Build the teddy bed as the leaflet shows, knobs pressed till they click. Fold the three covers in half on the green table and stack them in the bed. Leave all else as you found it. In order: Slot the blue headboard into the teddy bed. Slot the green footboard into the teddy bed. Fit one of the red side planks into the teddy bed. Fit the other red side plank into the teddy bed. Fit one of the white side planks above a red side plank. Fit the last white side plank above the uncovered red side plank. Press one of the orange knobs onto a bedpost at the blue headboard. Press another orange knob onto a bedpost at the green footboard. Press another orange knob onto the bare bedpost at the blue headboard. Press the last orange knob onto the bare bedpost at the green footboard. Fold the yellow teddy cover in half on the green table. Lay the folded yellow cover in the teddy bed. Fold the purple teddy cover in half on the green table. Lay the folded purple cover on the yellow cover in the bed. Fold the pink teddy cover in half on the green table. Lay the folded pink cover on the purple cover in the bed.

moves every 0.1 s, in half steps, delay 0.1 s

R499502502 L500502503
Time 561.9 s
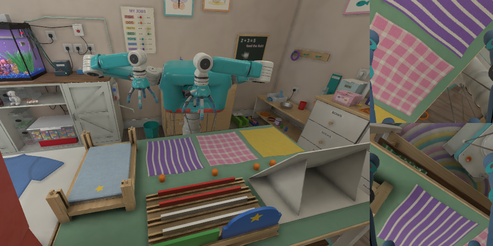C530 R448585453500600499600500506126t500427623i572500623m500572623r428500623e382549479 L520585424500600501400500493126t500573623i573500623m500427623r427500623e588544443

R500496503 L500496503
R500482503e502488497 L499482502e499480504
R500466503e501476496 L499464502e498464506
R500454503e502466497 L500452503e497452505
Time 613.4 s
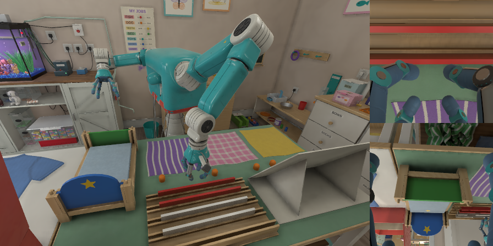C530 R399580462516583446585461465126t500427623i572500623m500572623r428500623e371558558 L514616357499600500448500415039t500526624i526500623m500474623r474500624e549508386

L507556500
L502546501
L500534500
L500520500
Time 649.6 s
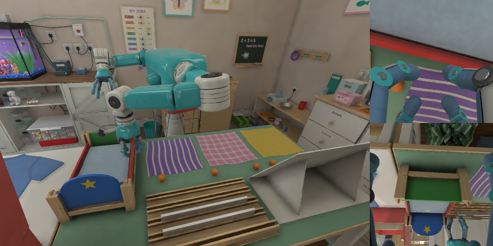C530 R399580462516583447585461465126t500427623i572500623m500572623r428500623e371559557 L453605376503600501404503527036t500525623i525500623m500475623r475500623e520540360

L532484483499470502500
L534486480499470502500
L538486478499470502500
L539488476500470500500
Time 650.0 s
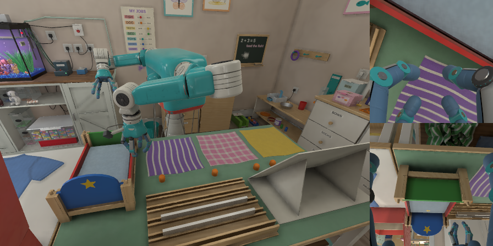C530 R399580462516583447585461465126t500427623i572500623m500572623r428500623e371559557 L460601372502600501400502504036t500525623i525500623m500475623r475500623e528532364

L542490476500468500500
L542492476499468502500
L544494475499470502500
L547496475499470502500
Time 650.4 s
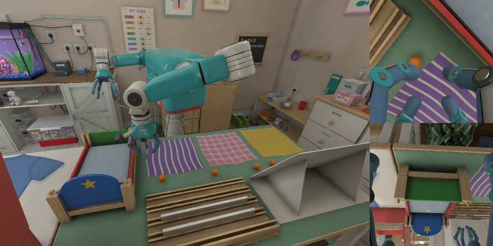C530 R399580462516583447585461465126t500427623i572500623m500572623r428500623e371559557 L469598366501600501402501480036t500525623i525500623m500475623r475500623e535522370

L546498473499470502500
L546498473500470500500
L546500473500470500500
L550504471498472499500
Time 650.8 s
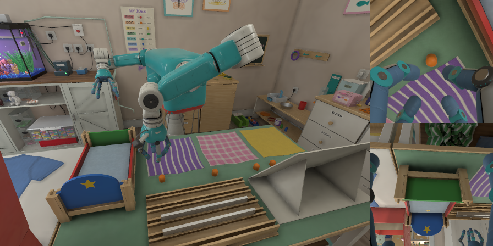C530 R399580462516583447585461465126t500427623i572500623m500572623r428500623e371559557 L479597360500600501409501458036t500525623i525500623m500475623r475500623e540513377

L556508469498474499500
L565514463500476500500
L574520457500476500500e518486523
L582526453500476500500
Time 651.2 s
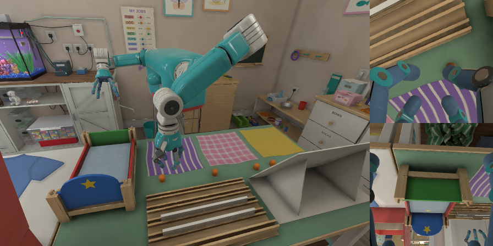C530 R399580462516583447585461465126t500427623i572500623m500572623r428500623e371559557 L492599353500600501419501441036t500525623i525500623m500475623r475500623e544507383

L583532451500476500500
L585540452500476500500
L578544455500478500500
L570546459498478499500
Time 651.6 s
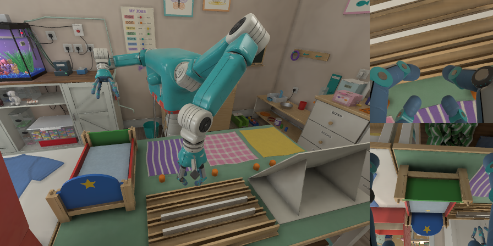C530 R399580462516583446585461465126t500427623i572500623m500572623r428500623e371559557 L510607342500600501431500427036t500525623i525500623m500475623r475500623e546507384

L560550467498476499500
L542552478500478500500
L525554486500480500500
L510558493500486500500
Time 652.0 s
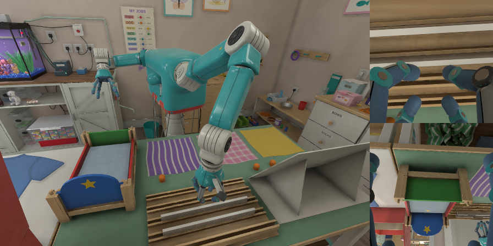C530 R399580462516583446585461465126t500427623i572500623m500572623r428500623e371559557 L521617335500600501445500417036t500525623i525500623m500475623r475500623e545512380

L503560500
L502552501
L500538500
L500522500
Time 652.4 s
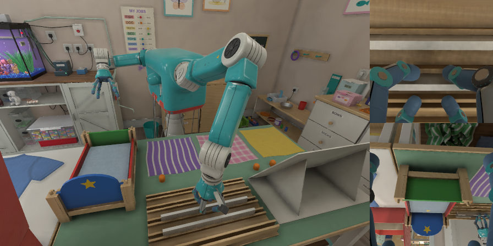C530 R399580462516583447585461465126t500427623i572500623m500572623r428500623e371559557 L522629335500600501448501414036t500525623i525500623m500475623r475500623e542518375

hold
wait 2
Lt500494500i494500500m500504500r505500500
hold
Lt500494500m500504500r505500500
